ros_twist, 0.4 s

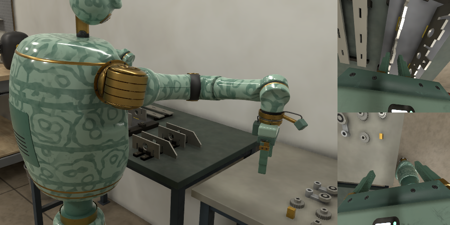R 392 -446 188, 0 0 -100, -86 -50 0, 110. L 499 516 116, 0 0 -100, -98 -19 0, 22. Base. Camera -423 -1029 650, 58 75 -32, 80 -61 3

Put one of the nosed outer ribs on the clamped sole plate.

right_twist: {linear: {x: 0.000, y: 0.000, z: 0.000}, angular: {x: 0.00, y: 0.00, z: 0.00}}
right_gripper: {position: 0.110}
left_twist: {linear: {x: -0.036, y: -0.124, z: 0.065}, angular: {x: 0.01, y: -0.02, z: 1.01}}
left_gripper: {position: 0.022}
cmd_vel: {linear: {x: 0.000, y: 0.000}, angular: {z: 0.000}}
